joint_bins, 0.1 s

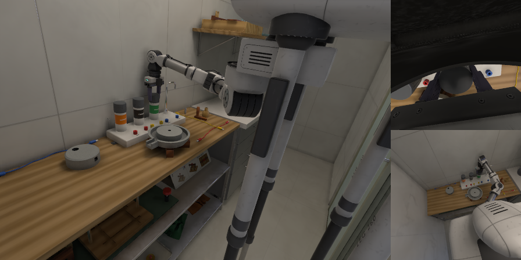R joints 52 83 -73 67 77 -103 10, 839 -224 972, 0 0 -100, 3 -100 0, 58. Torso joints 672. Base. Camera 29 607 1325, 47 -77 -43, -82 -56 10

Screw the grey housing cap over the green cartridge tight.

128 128 128 127 128 128 170 113 128 128 128 128
